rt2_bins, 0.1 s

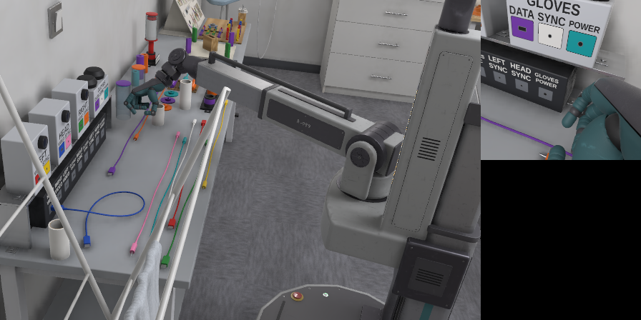R 807 -108 86, -13 48 -87, 96 27 1, 9, tips 17 28 104, 17 68 105, 6 36 86, -9 32 79, -18 32 70. Base. Camera 61 1417 874, 22 -85 -48, -95 -30 10

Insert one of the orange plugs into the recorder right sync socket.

0 133 121 116 128 128 130 230 128 128 128 128 128 128 128 128 128 128 128 128 128 128 128 128 128 128
